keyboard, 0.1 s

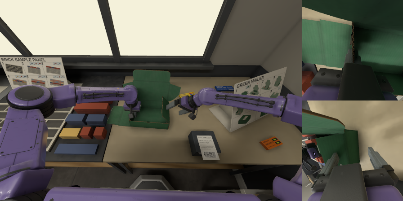R 142 535 378, -56 81 20, 82 57 0, 94. L -109 605 390, 0 100 3, 99 0 -11, 7. Base. Head 2 50. Camera 1426, 0 76 65, 100 0 0

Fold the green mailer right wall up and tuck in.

R> a2 f6 i2 e1 l3 L> x7
